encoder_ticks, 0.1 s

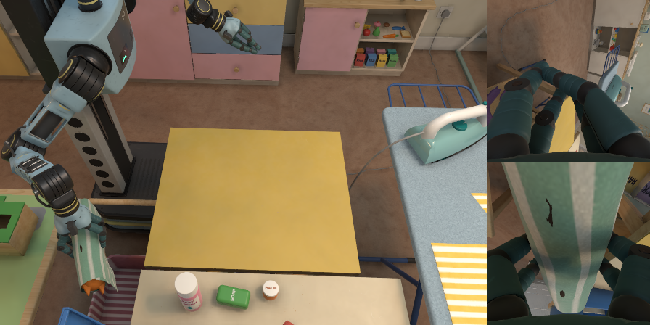R joints -50 22 84 126 56 -105 -65, 111 -606 845, 10 -25 -96, 90 43 -1, 52, tips 19 -33 130, 19 35 131, -19 37 131, -19 -36 131. L joints 126 37 -128 130 -137 66 108, 528 122 942, 82 0 -57, 57 0 82, 0, tips 19 -22 123, 19 -31 140, -19 -10 140, -19 10 140. Torso joints 594. Base. Camera 547 -1003 1795, -3 58 -81, 100 5 0
1476,2298,3005,3479,2681,859,1305,52,19,-33,130,19,35,131,-19,37,131,-19,-36,131,3481,2473,590,3522,486,2802,3282,0,19,-22,123,19,-31,140,-19,-10,140,-19,10,140,594,0,0,2048

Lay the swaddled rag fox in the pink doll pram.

1512,2197,2933,3442,2556,937,1377,37,19,-15,127,19,7,123,-19,7,123,-19,-8,124,3481,2473,591,3522,486,2802,3282,0,19,-27,119,19,-20,139,-19,-11,140,-19,11,139,594,0,0,2048
